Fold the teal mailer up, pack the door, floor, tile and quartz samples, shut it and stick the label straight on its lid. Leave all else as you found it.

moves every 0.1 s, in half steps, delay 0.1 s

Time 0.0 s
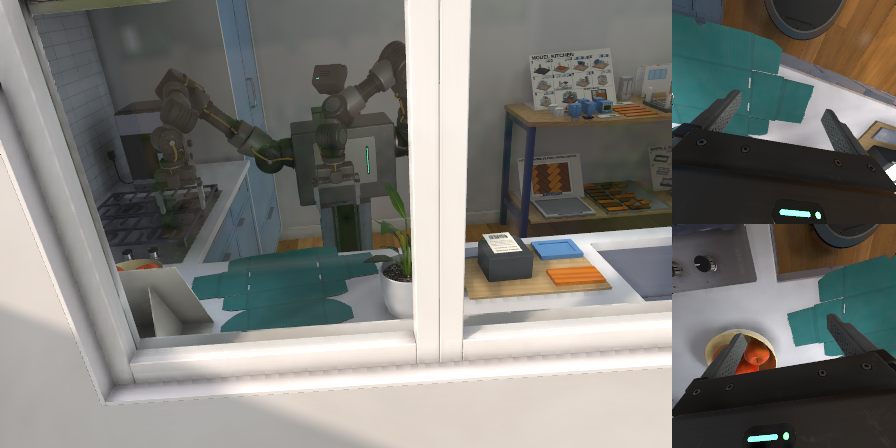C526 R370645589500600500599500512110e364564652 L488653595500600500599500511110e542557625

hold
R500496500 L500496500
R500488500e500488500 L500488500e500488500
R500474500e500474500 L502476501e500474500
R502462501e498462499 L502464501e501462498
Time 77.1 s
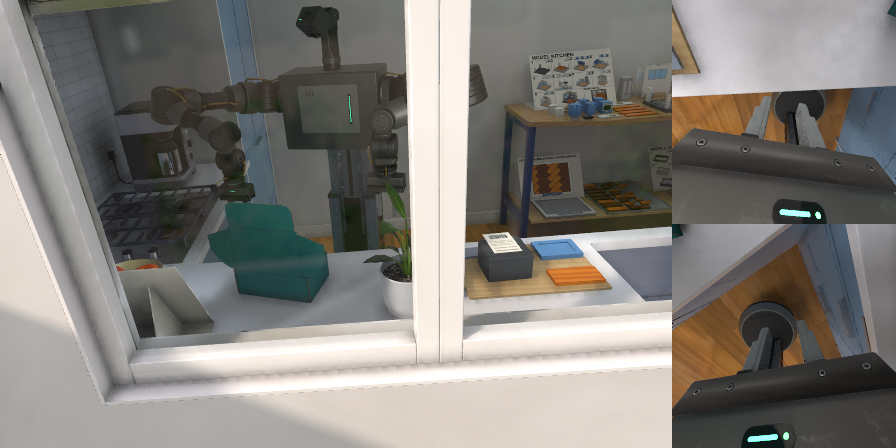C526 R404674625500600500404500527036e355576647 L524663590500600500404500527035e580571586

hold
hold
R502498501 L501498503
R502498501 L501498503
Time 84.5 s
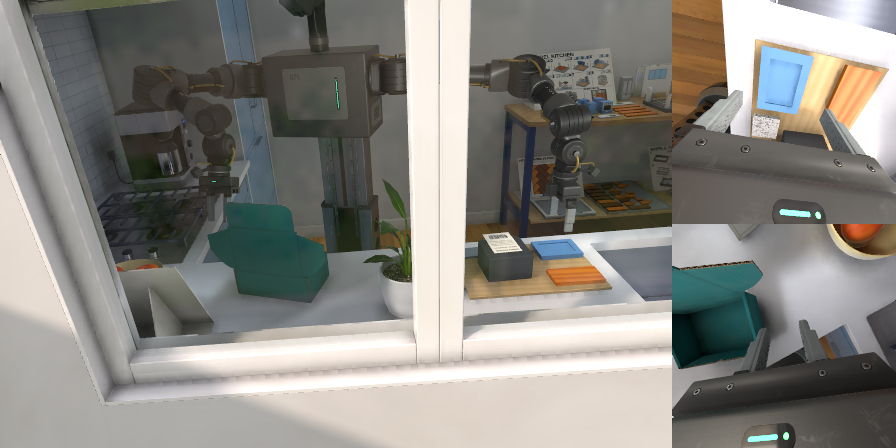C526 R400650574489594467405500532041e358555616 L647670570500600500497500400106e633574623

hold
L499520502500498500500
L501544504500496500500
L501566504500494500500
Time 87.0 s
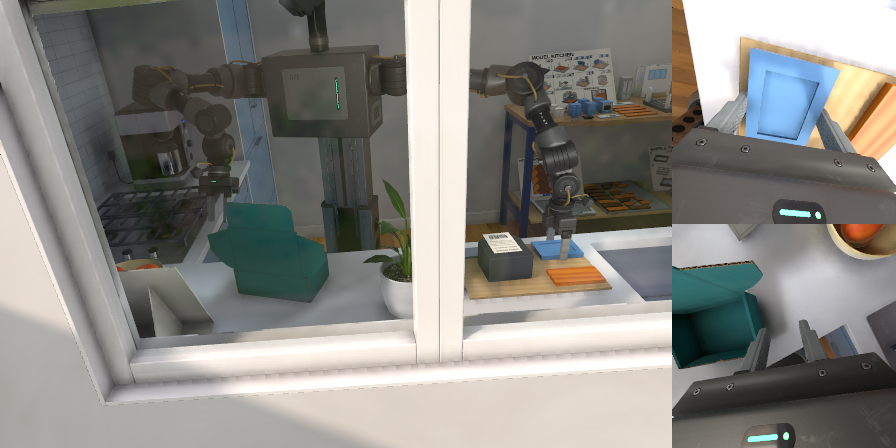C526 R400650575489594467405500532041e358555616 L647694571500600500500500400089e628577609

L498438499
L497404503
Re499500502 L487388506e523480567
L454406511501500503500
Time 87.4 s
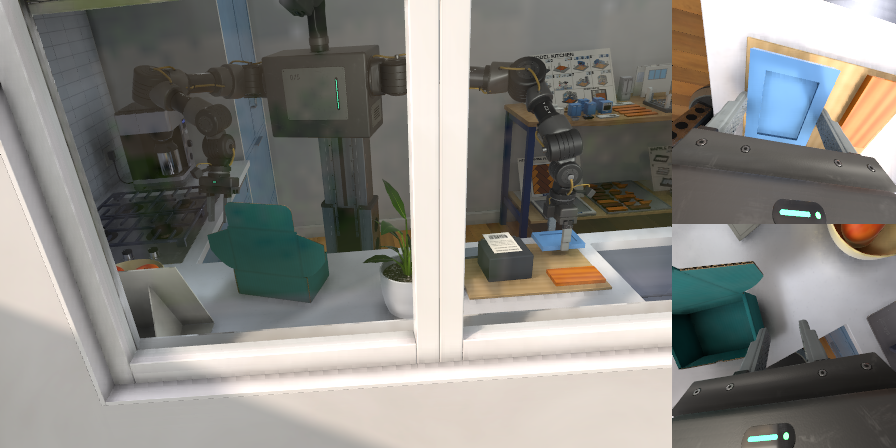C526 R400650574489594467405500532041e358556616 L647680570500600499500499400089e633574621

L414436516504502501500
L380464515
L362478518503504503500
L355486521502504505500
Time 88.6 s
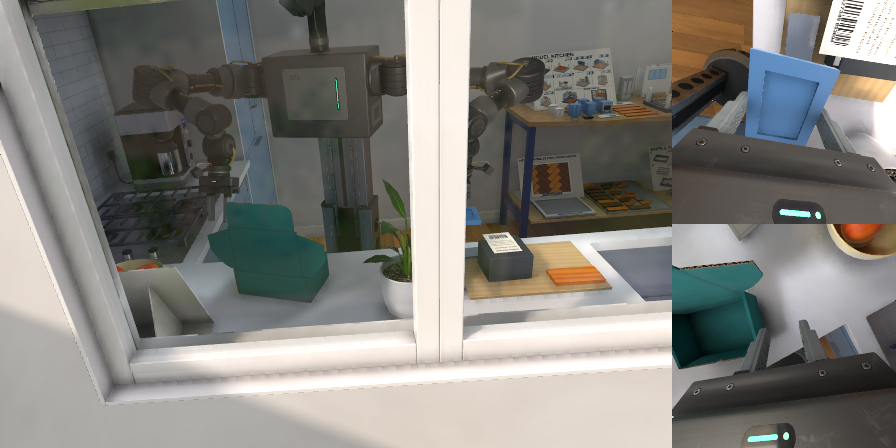C526 R400650575489594467405500532041e358555616 L568664581497600503493502400089e620573594

L354500506501506503500
L352500499501508503500
L355502496501508503500
L353502489499508502500
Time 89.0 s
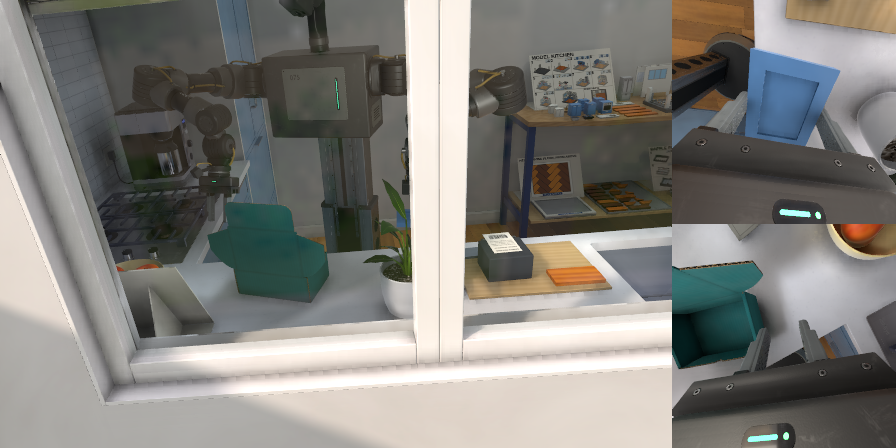C526 R400650574489594467405500532041e358555616 L538664581496600504488503401089e593574567

L357504486500508500500e339502420
L357504480500508500500e339498439
L359504474498508499500e344484456
L361506468497510501500e349480472
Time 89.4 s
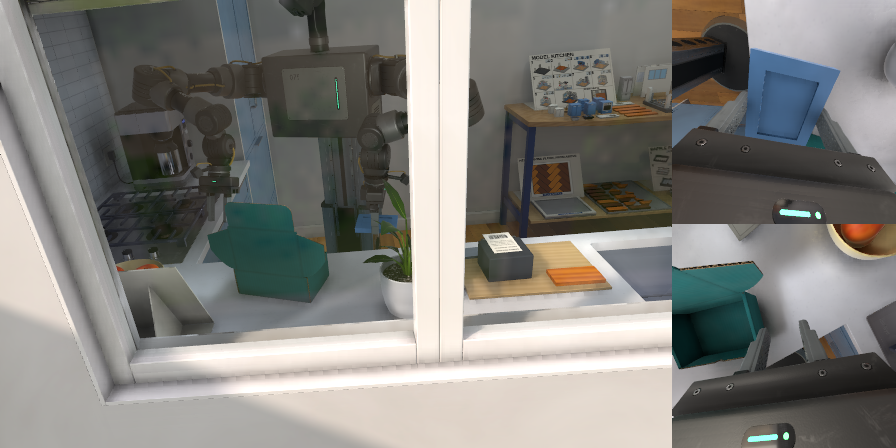C526 R400650574489594467405500532041e358555616 L508665578496600504482503402089e559574554

L361506460496510499500
L366504453496510499500
L367504449496510499500
R500500500 L372502441496512499500
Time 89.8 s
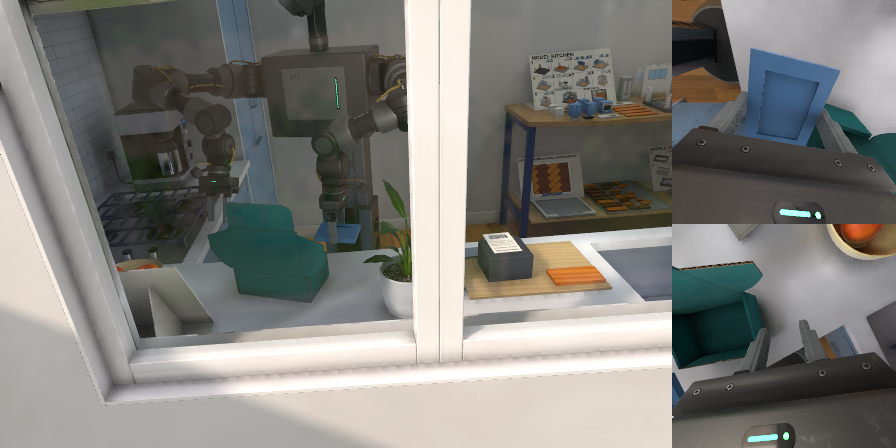C526 R400650575489594467405500532041e358555616 L479667570498600503475502403089e531573553

L372500436496512499500
L374506441496508499500e374498532
L383518453496506499500
L419544472
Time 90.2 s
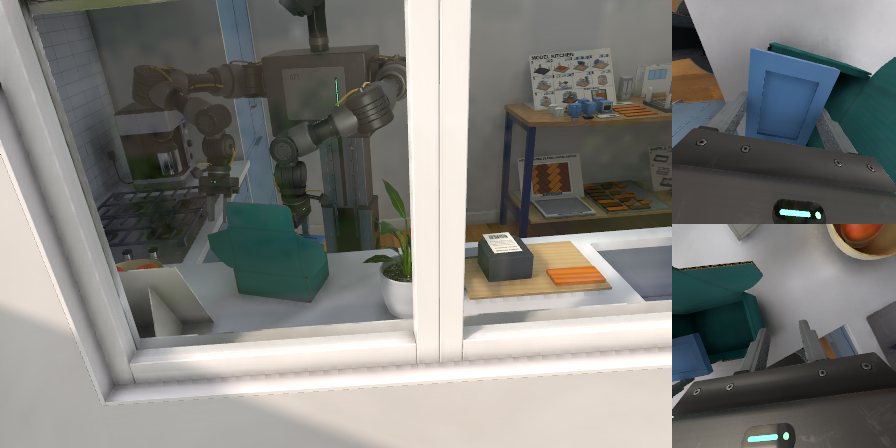C526 R400650574489594467405500532041e358555616 L453668558500600501469501405089e505573560

L458572487
L489592494
L501594496
L507578498
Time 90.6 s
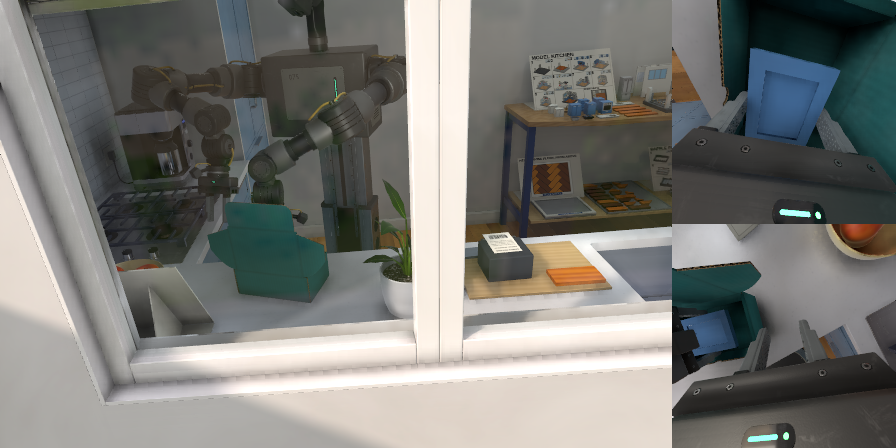C526 R400650575489594467405500532041e358555616 L443683556500600501468501405089e496586566

L505554498
L503536499498500499500
L502526501
L502514501
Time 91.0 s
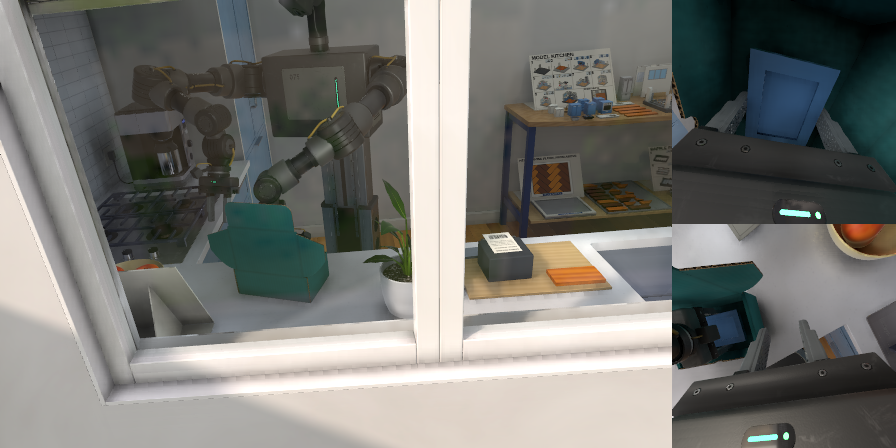C526 R400650574489594467405500532041e358555616 L444694555500600500468500405089e494593569

hold
hold
hold
L500500500500500500510
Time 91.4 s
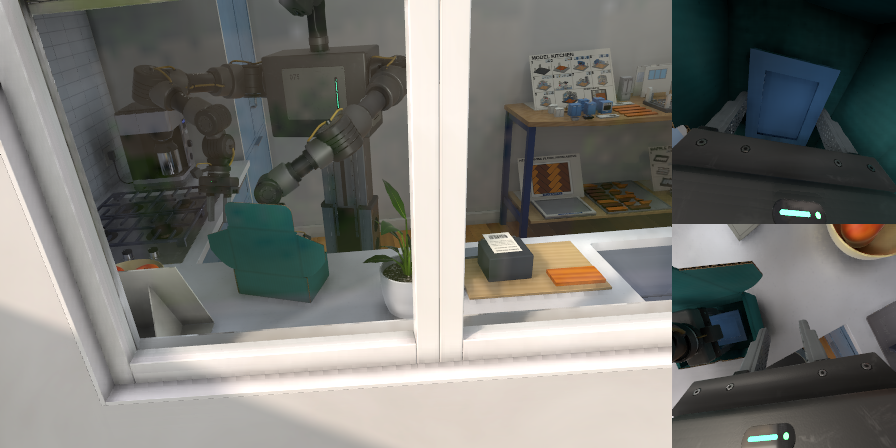C526 R400650574489594467405500532041e358555616 L444695555500600500468500405089e494593569

L500500500500500500509
hold
hold
L502496501
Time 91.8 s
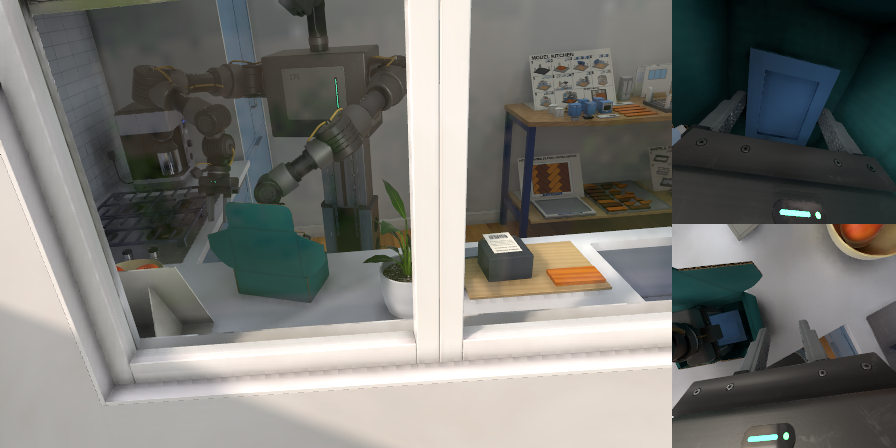C526 R400650574489594467405500532041e358555616 L444695555500600500468500405098e494593569

L502474501
L500444500
L500410500
L506388502500500500488
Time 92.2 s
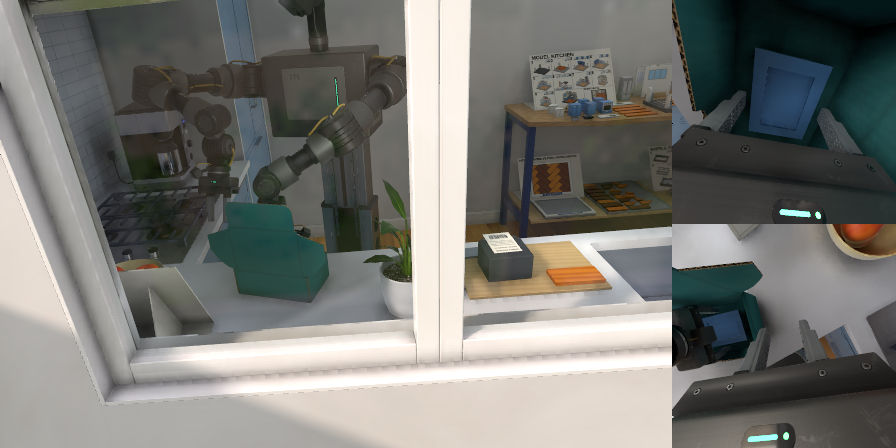C526 R400650574489594467405500532041e358555616 L444685556500600500468500405098e497586566

L530394504
L561418513
L594452529503498499500e598462462
L615480547503496499500e607484466
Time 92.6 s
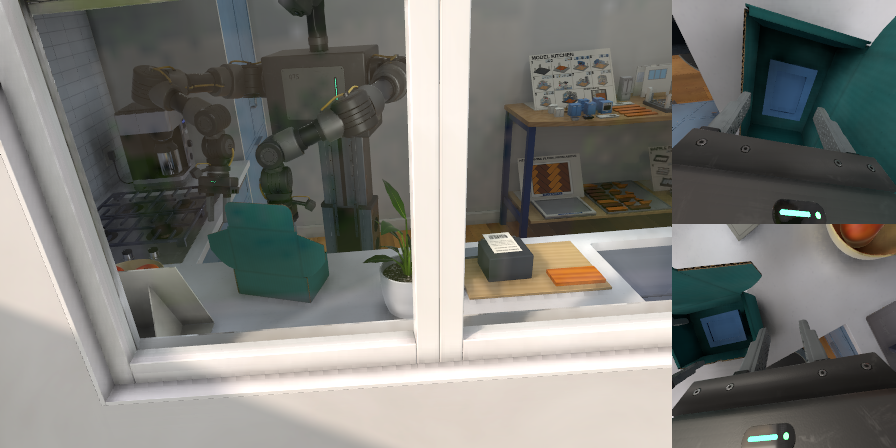C526 R399650575489594467405500532041e358555616 L455667558500600499468499405086e511574558

L628498558501494498500e609496473
L628500559500494500500e605488479
L631500556500494500500e605476486
L634500553503494499500e604482492
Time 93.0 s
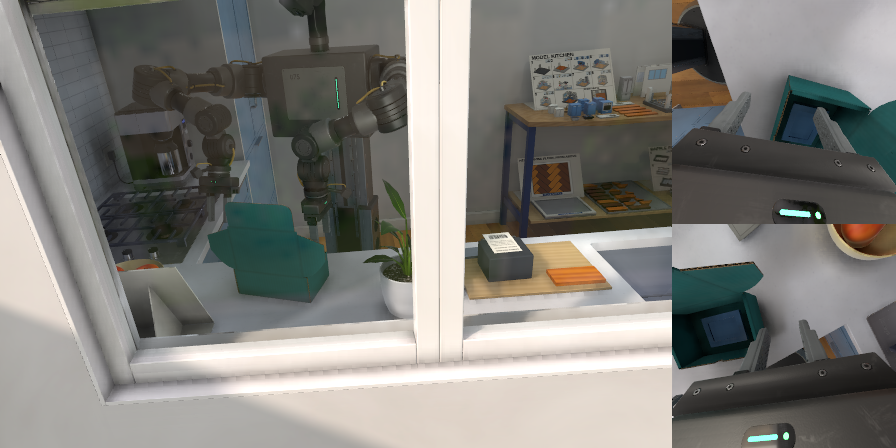C526 R400650575489594468405500532041e358556616 L481667569499600498472498404086e533571553

L635498545503492499500
L637500537503492499500
L641498528501492498500
L641496520501492498500
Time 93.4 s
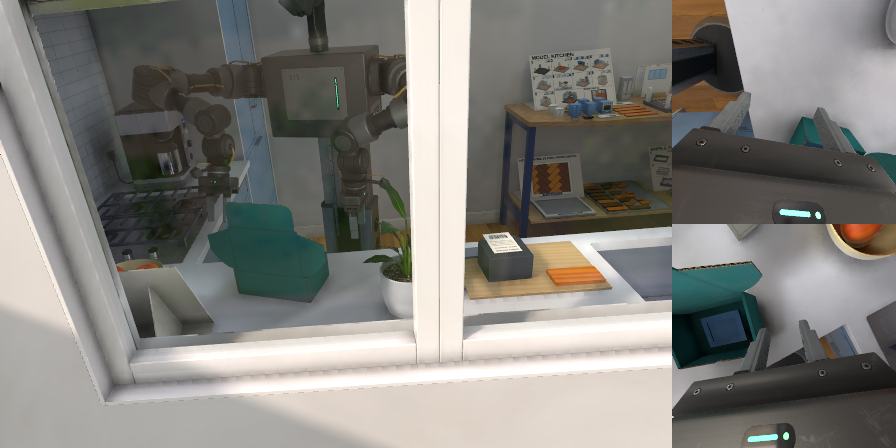C526 R400650574489594467405500532041e358555616 L509666577500600499477499403086e558570554

L638494512501494498500e646492543
L638496506501494498500e652490562
L637496495500492500500e664498583
L636496486500492500500e660504605
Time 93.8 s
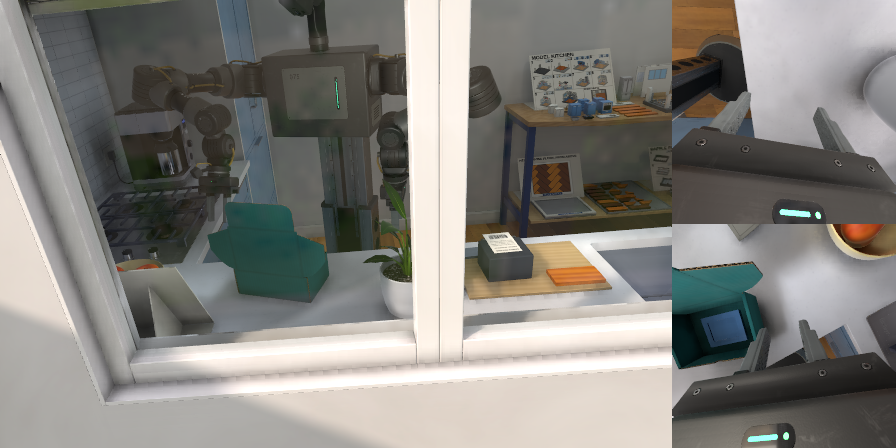C526 R400650574489594467405500532041e358555616 L538665577500600499482499402086e591569566

L639496479501492498500
L638498474501494498500
L635500467500494500500
L630498461500494500500
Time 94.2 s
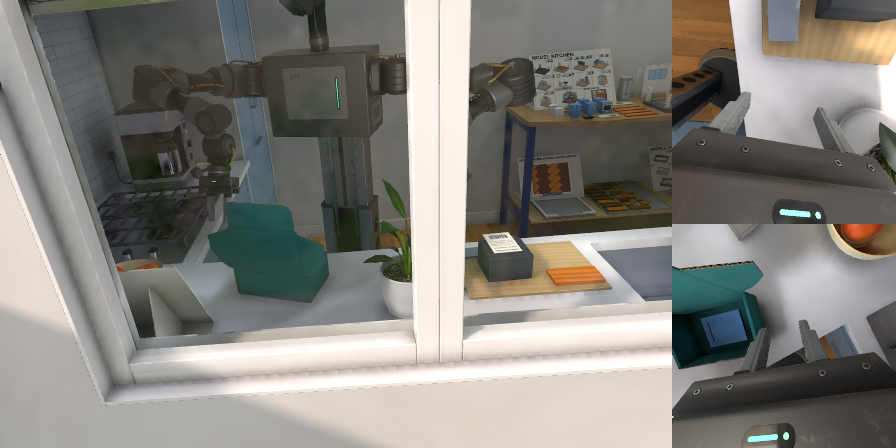C526 R400650575489594467405500532041e358555616 L569665571499600500487499401086e618570590

L630500455499492497500
L628502449499492497500
L627504445501494498500
L626506442500494500500
